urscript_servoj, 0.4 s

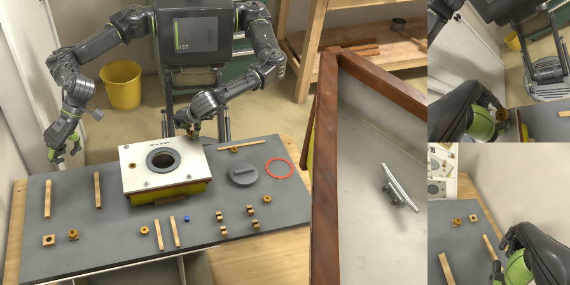R joints 77 52 -59 83 43 -97 68, 587 -417 188, 0 0 -100, 66 -75 0, 10, tips 17 29 107, 17 65 108, 6 43 74, -10 40 66, -21 39 59. L joints 90 5 -90 61 125 -92 -93, 449 -44 133, 2 0 -100, 86 51 2, 10, tips 16 -29 124, 16 -63 126, 7 -45 63, -10 -42 56, -22 -42 51. Torso joints 374. Base. Camera 1475 -74 1095, -71 7 -70, 10 100 1
servoj([1.3401, 0.9003, -1.0341, 1.4488, 0.7451, -1.6887, 1.1842]) # right
rq_move(229) # right
set_thumb([0.017, 0.029, 0.107]) # right
set_index([0.017, 0.065, 0.108]) # right
set_middle([0.006, 0.043, 0.074]) # right
set_ring([-0.010, 0.040, 0.066]) # right
set_little([-0.021, 0.039, 0.059]) # right
servoj([1.5669, 0.0914, -1.5638, 1.0622, 2.1897, -1.6027, -1.6280]) # left
rq_move(228) # left
set_thumb([0.016, -0.029, 0.124]) # left
set_index([0.016, -0.063, 0.126]) # left
set_middle([0.007, -0.045, 0.063]) # left
set_ring([-0.010, -0.042, 0.056]) # left
set_little([-0.022, -0.042, 0.051]) # left
set_torso([0.374])
set_base([0.000, 0.000, 0.0000])

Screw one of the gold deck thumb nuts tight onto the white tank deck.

servoj([1.3430, 0.8980, -1.0338, 1.4481, 0.7452, -1.6918, 1.1839]) # right
rq_move(228) # right
set_index([0.018, 0.065, 0.108]) # right
servoj([1.5705, -0.0826, -1.5659, 0.8374, 2.1202, -1.8894, -2.0322]) # left
rq_move(255) # left
set_thumb([0.015, -0.040, 0.121]) # left
set_index([0.018, -0.050, 0.121]) # left
set_ring([-0.011, -0.043, 0.056]) # left
set_little([-0.022, -0.042, 0.050]) # left
